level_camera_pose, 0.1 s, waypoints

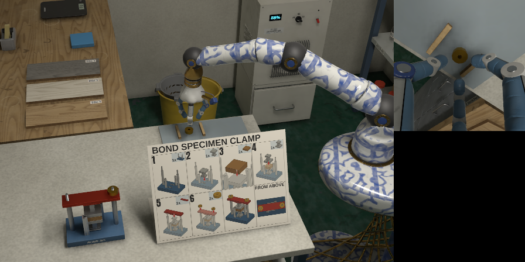R 7 1279 1605, -2 100 0, -91 -2 -41, 39, tips 0 -27 146, 24 14 147, -24 14 146. Base. Camera 1362, 1 64 77, 100 -2 0
R502820651498600500409498459039t500500500i500500500m500500500 B500500500

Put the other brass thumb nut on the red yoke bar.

R500826652498600499409498459038i500500499m501500500 B500499500
